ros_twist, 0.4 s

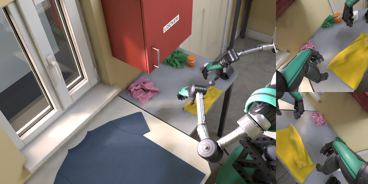R 473 -96 862, 0 -1 -100, 95 31 0, 42, tips 15 20 124, 21 76 125, 4 78 126, -13 77 121, -28 79 110. L 489 133 860, 0 -1 -100, -93 38 0, 44, tips 15 -18 124, 21 -77 125, 4 -77 125, -12 -78 122, -27 -80 110. Base. Camera -88 1105 2169, 48 -48 -73, -77 -63 -9

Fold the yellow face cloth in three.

right_twist: {linear: {x: -0.033, y: 0.024, z: -0.036}, angular: {x: 0.01, y: 0.00, z: -0.66}}
right_gripper: {position: 0.028}
right_thumb: {thumb_x: 0.000, thumb_y: -0.012, thumb_z: 0.004}
right_index: {index_x: 0.000, index_y: -0.002, index_z: 0.000}
right_middle: {middle_x: 0.000, middle_y: -0.009, middle_z: 0.001}
right_ring: {ring_x: 0.000, ring_y: -0.006, ring_z: 0.000}
right_little: {little_x: 0.000, little_y: -0.009, little_z: -0.001}
left_twist: {linear: {x: 0.039, y: -0.006, z: -0.047}, angular: {x: 0.00, y: 0.00, z: 0.20}}
left_gripper: {position: 0.035}
left_thumb: {thumb_x: 0.001, thumb_y: -0.022, thumb_z: -0.003}
left_index: {index_x: -0.002, index_y: 0.014, index_z: 0.000}
left_middle: {middle_x: 0.000, middle_y: 0.005, middle_z: 0.000}
left_ring: {ring_x: 0.000, ring_y: 0.007, ring_z: 0.000}
left_little: {little_x: 0.000, little_y: 0.014, little_z: 0.002}
cmd_vel: {linear: {x: 0.000, y: 0.000}, angular: {z: 0.000}}
